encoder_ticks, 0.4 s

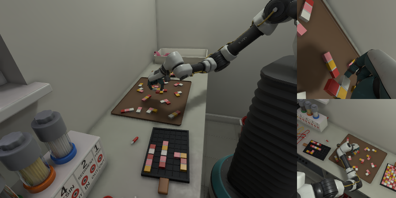R joints 6 39 97 -1 -88 45, 400 -550 80, -23 -22 -95, 65 -76 2, 27, tips 15 17 124, 15 74 126, 7 45 63, -10 43 56, -22 42 51. Torso joints 364. Base. Camera 875 115 526, -45 -72 -53, -82 56 -7
2113,2493,3152,2034,1045,2559,27,15,17,124,15,74,126,7,45,63,-10,43,56,-22,42,51,364,0,0,2048

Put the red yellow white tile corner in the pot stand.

2223,2271,3126,1816,977,2490,12,16,28,123,16,62,123,7,45,63,-10,43,56,-21,42,51,364,0,0,2048
